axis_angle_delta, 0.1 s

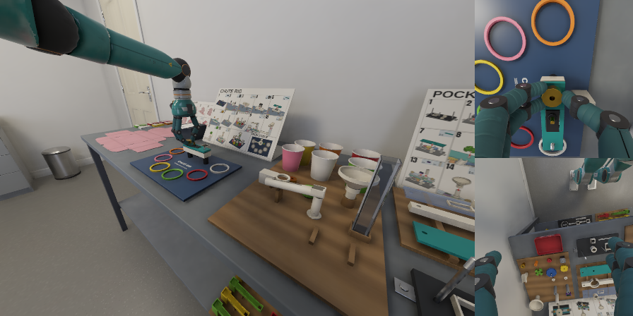R 285 -331 370, 0 0 -100, 0 100 0, 126, tips 0 -75 146, 12 74 147, -12 74 147. L 448 624 85, 0 0 -100, 100 8 0, 17, tips 0 17 146, 12 -16 147, -12 -17 147. Base. Head 46 24. Camera 173 67 269, 64 66 -41, 72 -70 0

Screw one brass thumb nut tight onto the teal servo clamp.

right position: 0.0 0.0 0.0; index: 0.0 0.0 0.0; middle: 0.0 0.0 0.0
left position: 0.0 -0.1 0.1; rotation: 0.00 0.00 -1.00 27.3; gripper: 0.2; thumb: 0.0 -1.2 -0.5; index: 0.0 0.7 -0.2; middle: 0.0 0.8 -0.3
base: 0.0 0.0 0.0
